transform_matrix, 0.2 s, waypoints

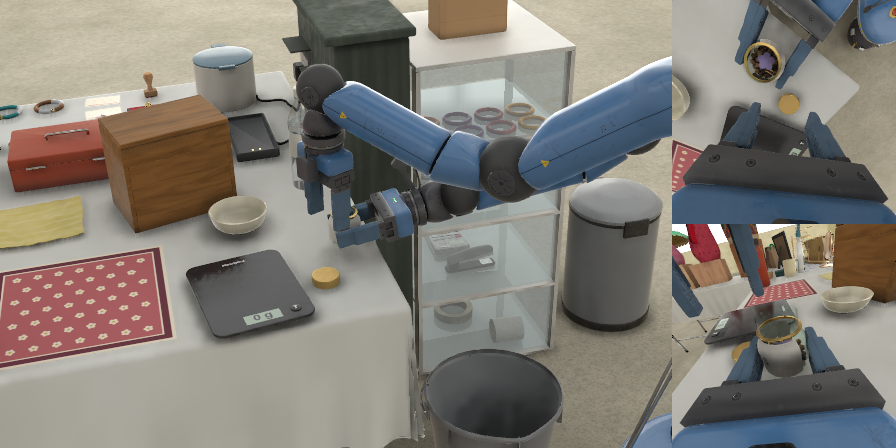R 695 225 50, 69 71 -15, 71 -70 0, 57. L 675 286 118, 0 0 -100, -93 37 0, 64. Camera -119 1440 899, 49 -72 -50, -84 -53 -5
right matrix: 0.103 0.714 0.693 0.695 0.104 -0.700 0.706 0.225 0.989 -0.001 -0.146 0.050; gripper: 0.057
left matrix: -0.373 -0.928 0.000 0.675 -0.928 0.373 -0.001 0.286 0.000 -0.001 -1.000 0.118; gripper: 0.064

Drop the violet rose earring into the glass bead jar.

right matrix: 0.102 0.713 0.693 0.695 0.104 -0.701 0.706 0.225 0.989 0.000 -0.146 0.050; gripper: 0.041
left matrix: -0.211 -0.977 -0.002 0.669 -0.977 0.211 -0.001 0.310 0.002 0.001 -1.000 0.073
